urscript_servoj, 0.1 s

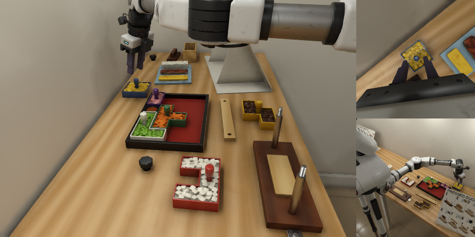R joints -12 92 92 59 -85 -78 -36, 928 -207 95, 25 -5 -97, -19 -98 0, 40. Torso joints 667. Base. Camera 469 554 407, 33 -80 -51, -93 -36 -4
servoj([-0.2124, 1.6132, 1.6042, 1.0220, -1.4791, -1.3554, -0.6352])
rq_move(163)
set_torso([0.667])
set_base([0.000, 0.000, 0.0000])

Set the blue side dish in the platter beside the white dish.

servoj([-0.2070, 1.6105, 1.6080, 1.0180, -1.4662, -1.3453, -0.6472])
set_base([0.000, 0.000, -0.0002])
